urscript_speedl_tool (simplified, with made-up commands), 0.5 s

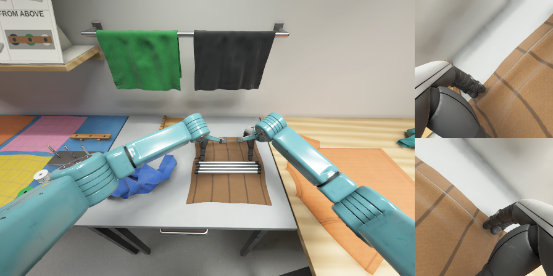R 173 512 454, 0 100 -4, 1 4 100, 96, tips 15 -10 124, 22 103 125, 4 107 125. L -18 508 454, 0 100 -2, -1 -2 -100, 96, tips 15 10 124, 21 -101 126, 4 -103 126. Base. Head 0 45. Camera 1289, 0 71 71, 100 0 0

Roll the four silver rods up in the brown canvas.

right: speedl(in_tool([-0.001, -0.008, -0.018, -0.25, 0.00, -0.01]), a=5)
right: rq_move(34)
right: set_thumb([0.000, 0.014, 0.000])
right: set_index([0.000, -0.012, 0.001])
right: set_middle([0.000, -0.019, 0.001])
left: speedl(in_tool([0.002, 0.004, -0.010, 0.19, 0.00, 0.00]), a=5)
left: rq_move(26)
left: set_thumb([0.000, -0.011, 0.001])
left: set_index([0.001, 0.011, 0.003])
left: set_middle([0.000, 0.011, -0.001])
set_base([0.000, 0.000, 0.000])
set_head([0.00, 0.00])
